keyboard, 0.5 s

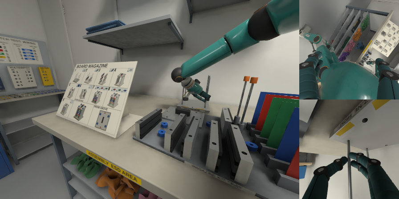R 322 154 556, 78 57 26, -32 1 95, 4, tips 0 -12 146, 12 7 147, -12 11 147. L -242 143 -363, 21 58 79, -25 -75 62, 126, tips 0 75 145, 12 -74 147, -12 -74 147. Base. Head -46 16. Camera 228, 0 28 96, 100 0 0

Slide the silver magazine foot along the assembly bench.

R> d2 s3 x4 thumb 0 18 -7 index 0 -8 -5 middle 0 -15 -6
